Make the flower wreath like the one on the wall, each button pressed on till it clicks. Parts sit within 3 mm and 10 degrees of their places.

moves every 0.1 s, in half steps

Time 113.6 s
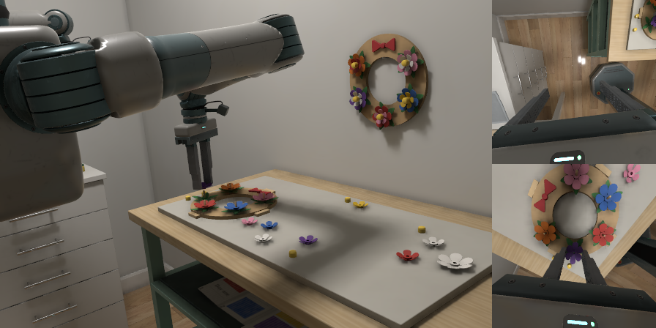C513 R464579553500600500448500415040e514490487 L371528595500600500566500425128e288458577

R504504495
R504508495
R503510497
R501512498
R499512498
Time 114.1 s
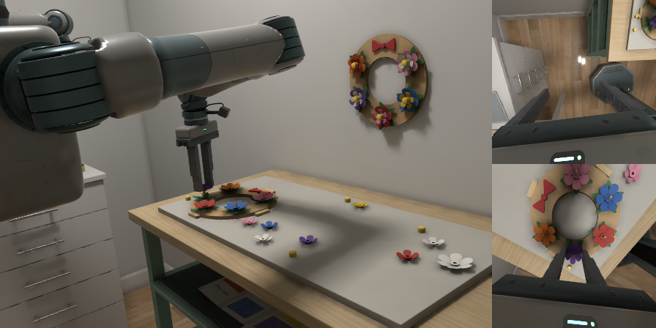C513 R464580553500600500448500415040e514491487 L371528595500600500566500425128e288458577

R499512498
hold
hold
hold
hold
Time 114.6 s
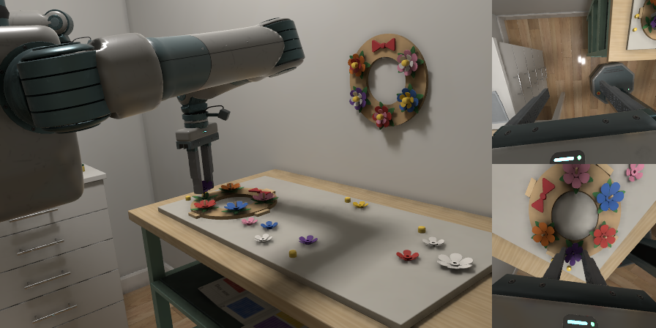C513 R464582553500600500448500415040e514492487 L371528595500600500566500425128e288458577

hold
R501484498500500500497
R501470498500500500509
R507454504500500500509
R517448513
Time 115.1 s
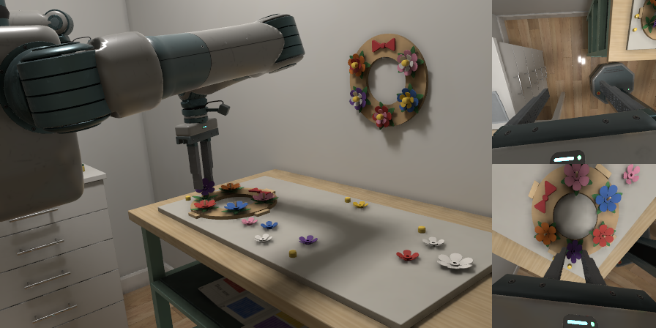C513 R465577553500600500448500415039e514490487 L371528595500600500566500425128e288458577

R540458535500500500497
R562474557
R576490567500500500497
R560498552
R533498529502500499497
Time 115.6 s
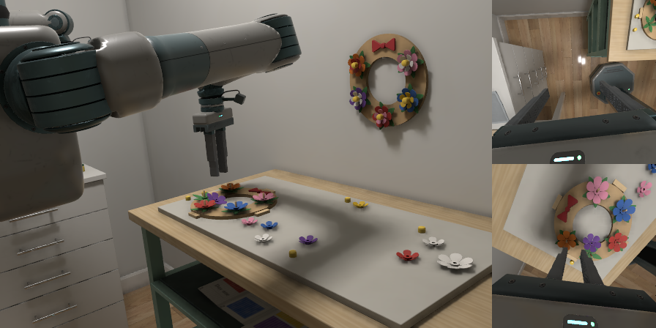C513 R476574564499600499448499415030e512490488 L371528596500600500566500425128e288458577

hold
R502496499502500499497
hold
R501498496500500500497
hold
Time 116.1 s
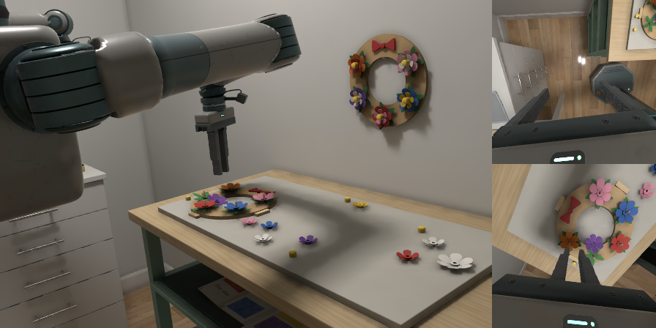C513 R476573564500600500448500415024e512490488 L371528595500600500566500425128e288458577

R499498498500500500497
R499498498
R499498498500500500497
hold
R501498496500500500497
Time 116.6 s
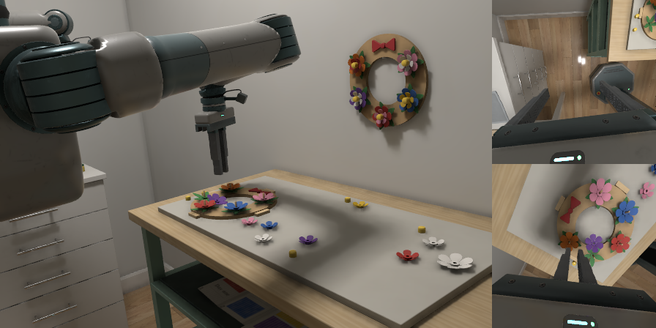C513 R476573564500600500448500415015e512490489 L371528595500600500566500425128e288458577

hold
R501498496500500500497
hold
R499498498500500500497
hold
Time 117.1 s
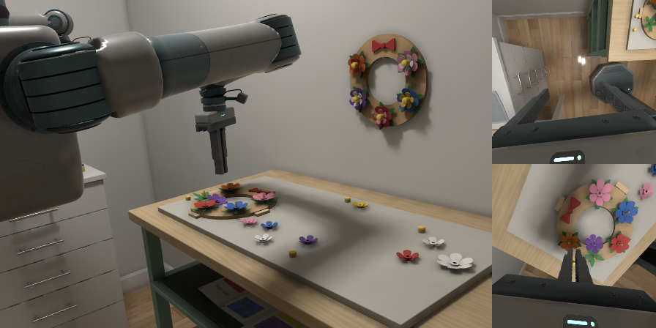C513 R476573564500600500448500415007e512490489 L371528595500600500566500425128e288458577

R499498498502500501497
hold
R499498496502500501540
R498502485505494506540
R498508472508488515540
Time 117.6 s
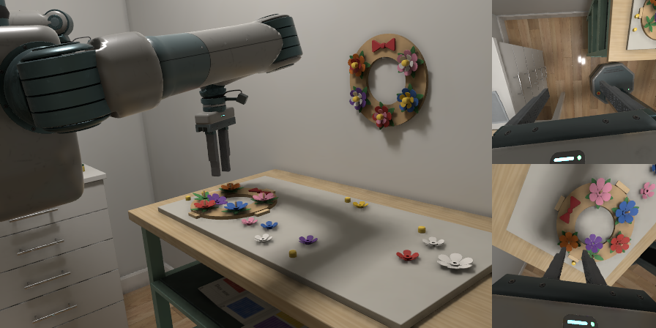C513 R476574564499600501449500414053e513490488 L371528595500600500566500425128e288458577

R498514458514480523519
R497518447516476530500
R495520440519472533500
R494520438521470536500
R493518441519472533500
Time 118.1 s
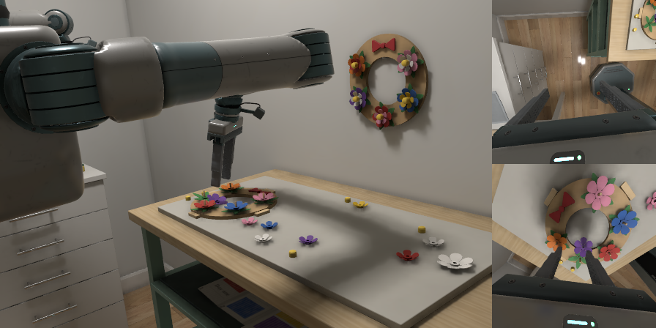C513 R476578554478597510464502407059e526499472 L371528595500600500566500425128e288458577

R495516448516476530500
R497510463510484522500
hold
R499500489503496505500
hold
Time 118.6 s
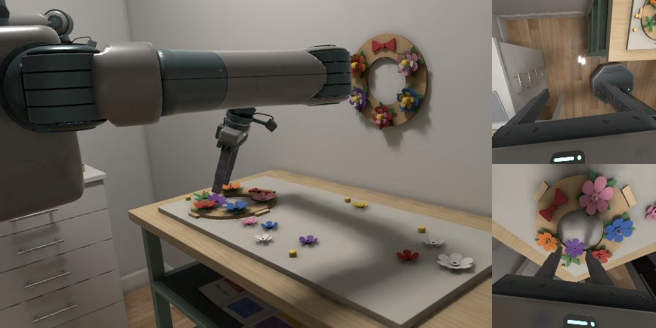C513 R475579548466593513473504404059e531506461 L371528595500600500566500425128e288458577

hold
hold
R496510499
R492520500501500502500
R487530500
R487532502
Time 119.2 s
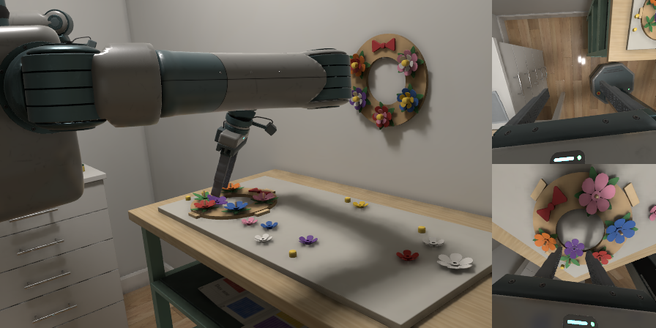C513 R474582548465593514473504404059e531509461 L371528595500600500566500425128e288458577

R487532502
R489528501
R492520500
hold
hold
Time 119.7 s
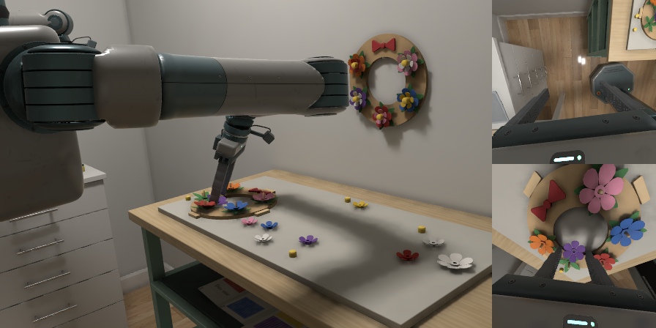C513 R472587549464592514473504404059e530512462 L371528595500600500566500425128e288458577

hold
hold
R498504499502500501497
hold
R500504500502500499497
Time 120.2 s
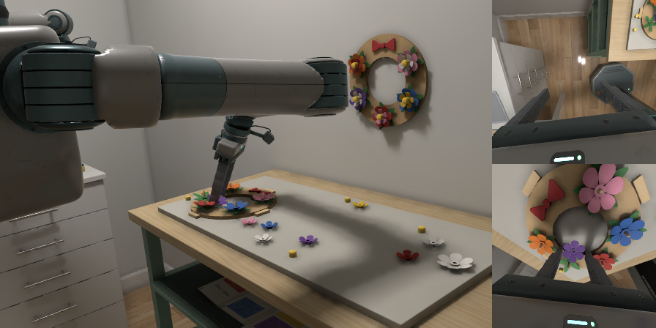C513 R472587549464592513473503404057e530512463 L371528595500600500566500425128e288458577

hold
R501504502502502499497
hold
R501504502502502499497
hold
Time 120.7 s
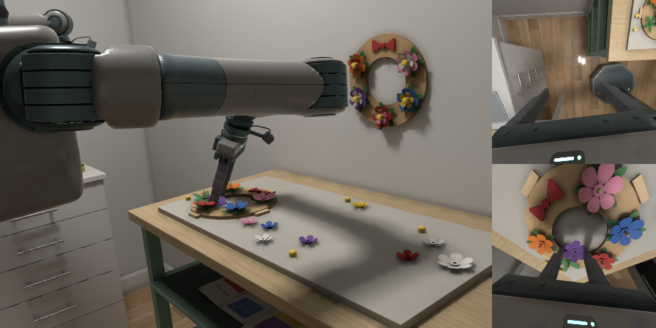C513 R472587548464592513473502404049e530512463 L371528595500600500566500425128e288458577

R499504502502500499497
R500502500
R499496498502500499497
hold
R499498498502500501497
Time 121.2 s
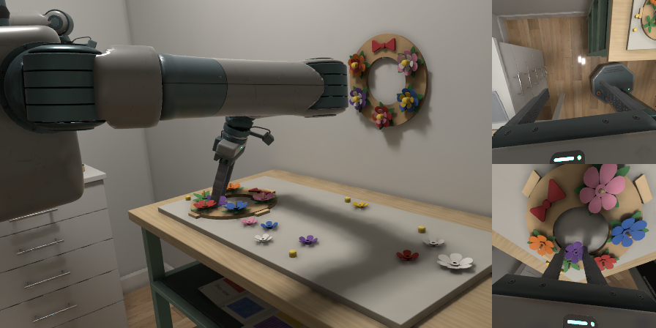C513 R472587549465593513473504404043e530512463 L371528595500600500566500425128e288458577

R501498498
R501498498502500501497
hold
R501498498500500500497
hold
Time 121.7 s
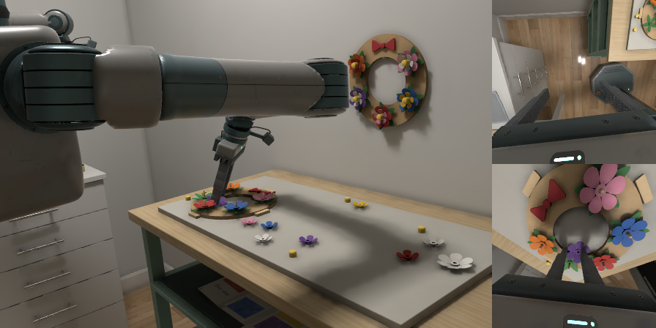C513 R472587549464592514473504404034e530512462 L371528595500600500566500425128e288458577

R499498498500500500497
hold
R499498496500500500497
hold
R501498496500500500497
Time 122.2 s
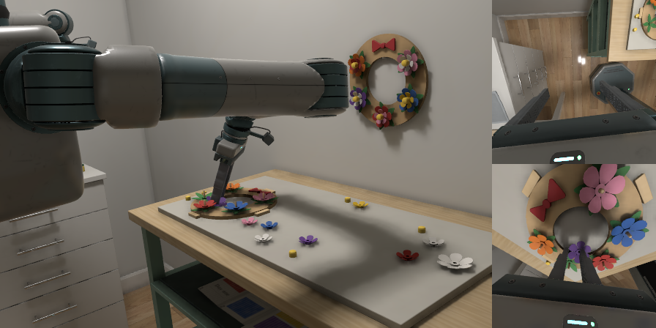C513 R472587549464592514473504404028e530512462 L371528595500600500566500425128e288458577

hold
R501498498500500500497
hold
R499500498500500500497
hold
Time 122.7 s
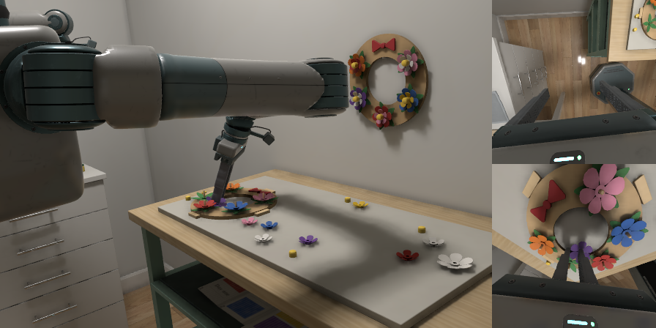C513 R472587549464592514473504404020e530512463 L371528595500600500566500425128e288458577

R499500498500500500497
hold
R499498498500500500497
hold
R499498498502500499497
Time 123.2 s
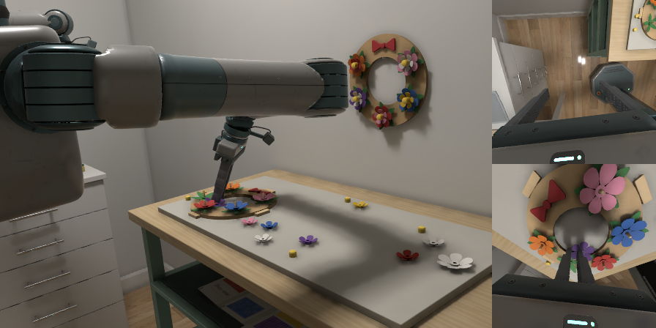C513 R472587549464592513473503404014e530512463 L371528595500600500566500425128e288458577

hold
hold
R499500498500500500500
hold
hold
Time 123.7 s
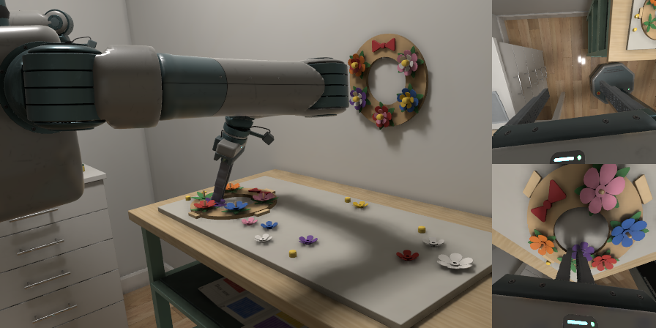C513 R472587549465593514473504404012e530512463 L371528595500600500566500425128e288458577

hold
hold
hold
hold
hold
hold
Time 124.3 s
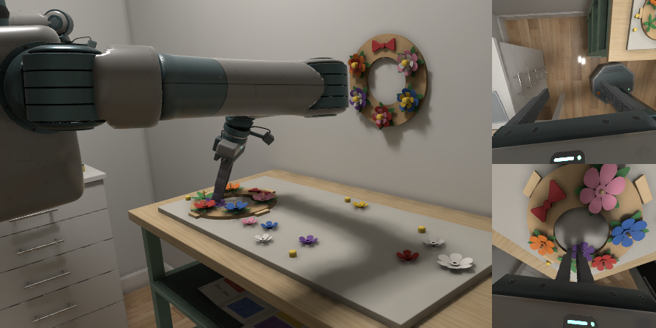C513 R472587549465593514473504404012e530512463 L371528595500600500566500425128e288458577

hold
hold
hold
hold
hold
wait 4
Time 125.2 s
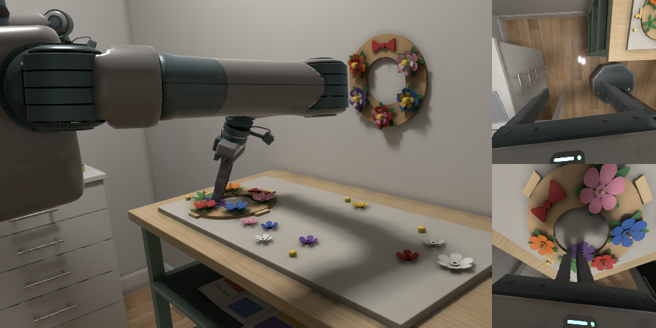C513 R472587549465593514473504404012e530512463 L371528595500600500566500425128e288458577

hold
hold
hold
hold
hold
R499500498500500500497
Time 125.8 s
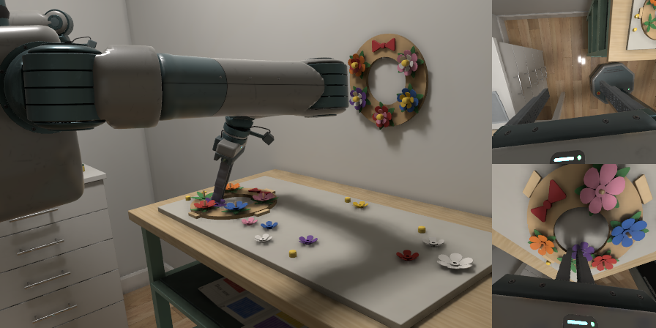C513 R472587549465593514473504404012e530512463 L371528595500600500566500425128e288458577

hold
hold
R499500498500500500496
hold
R499498498502500501497
